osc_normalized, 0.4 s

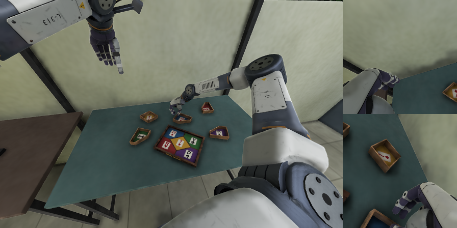R 609 -394 42, -4 -2 -100, 89 46 -5, 15, tips 15 32 124, 23 62 125, 6 62 125, -10 40 66, -21 39 59. L 614 -111 411, 0 0 -100, -100 0 0, 96, tips 15 12 123, 21 -106 124, 4 -106 125, -13 -107 122, -28 -104 102. Base. Camera 120 -45 562, 63 -40 -66, -54 -84 0

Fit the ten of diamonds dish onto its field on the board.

[0.000, -0.002, -0.084, -0.006, 0.002, 0.007, 0.69, 0.000, 0.000, 0.000, 0.000, 0.000, 0.000, 0.000, 0.000, 0.000, 0.000, 0.000, 0.000, 0.000, 0.000, 0.000, 0.000, 0.000, 0.000, 0.000, 0.000, 0.000, -1.00, 0.000, 0.000, 0.000, 0.000, 0.000, 0.000, 0.000, 0.000, 0.000, 0.000, 0.000, 0.000, 0.000, 0.000, 0.000, 0.000, 0.000, 0.000]
